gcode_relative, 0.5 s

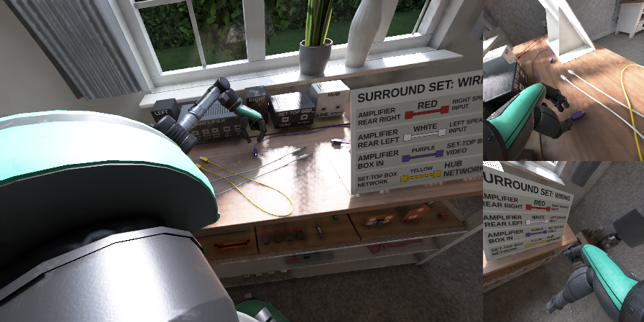R 535 -40 258, 0 0 -100, 100 0 0, 96, tips 15 -12 123, 21 106 124, 4 106 125, -13 107 122, -28 104 102. L 473 520 56, -22 -29 -93, -80 60 1, 21, tips 15 -29 124, 24 -65 125, 6 -65 125, -10 -41 66, -21 -39 59. Base. Head 52 40. Camera 116 67 518, 38 60 -70, 77 -62 -12

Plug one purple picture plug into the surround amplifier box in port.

T2 G91 G1 X-12.9 Y-16.1 Z-26.1 A-2.2 B-2.7 C0.0 S21.1
